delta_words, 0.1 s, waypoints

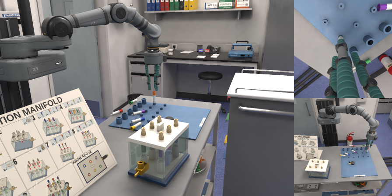R 28 395 1385, 0 100 0, -37 0 -93, 34. Base. Camera 509, -1 31 95, 100 3 0

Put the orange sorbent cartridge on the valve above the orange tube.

R right 1 up 1 near 1 tipaway 0 B500500500
